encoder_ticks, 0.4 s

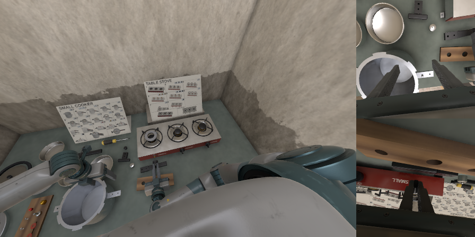R joints 15 9 -96 93 -52 -97 -79, 397 26 59, 92 -11 -39, 12 99 0, 11. L joints 44 59 -75 134 56 -87 66, 377 281 185, 0 0 -100, -11 -99 0, 90. Torso joints 934. Base. Camera 124 -24 852, 58 -22 -78, -35 -94 0
2219,2155,952,3111,1459,940,1154,11,2547,2723,1199,3573,2688,1054,2798,90,934,0,0,2048

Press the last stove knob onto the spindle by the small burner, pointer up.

2222,2155,956,3102,1465,951,1157,0,2547,2724,1199,3573,2688,1055,2798,90,934,0,0,2048
